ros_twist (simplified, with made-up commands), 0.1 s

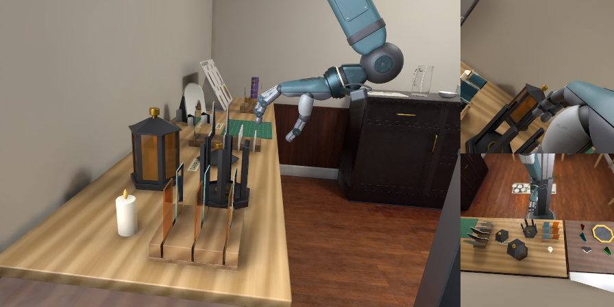R 399 -107 956, 38 -12 -92, 85 -34 40, 62, tips 15 10 125, 21 85 126, 4 89 125. Base. Camera 521 564 1123, -4 -94 -33, -100 2 5

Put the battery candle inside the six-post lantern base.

twist: {linear: {x: 0.218, y: 0.088, z: 0.001}, angular: {x: 0.10, y: 0.28, z: 0.38}}
gripper: {position: 0.040}
thumb: {thumb_x: 0.011, thumb_y: 0.204, thumb_z: -0.026}
index: {index_x: 0.000, index_y: -0.123, index_z: -0.010}
middle: {middle_x: 0.000, middle_y: -0.076, middle_z: -0.012}
cmd_vel: {linear: {x: 0.000, y: 0.000}, angular: {z: 0.00}}
